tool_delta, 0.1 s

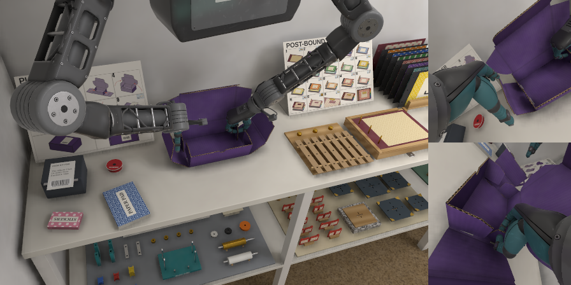R 105 876 1056, -3 97 22, -99 -1 -12, 0, tips 17 35 106, 20 49 107, 6 46 61, -10 43 56. L -110 753 891, -4 98 18, 26 18 -95, 96, tips 15 13 123, 21 -104 125, 4 -107 126, -13 -107 121. Base. Camera 908, 2 66 75, 100 -3 0

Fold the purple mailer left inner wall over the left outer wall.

R501497509500501500500t502515492i503486490m500499503r500500500 L451508516504498496500t500500500i500499500m500500500r500501501 B500500500
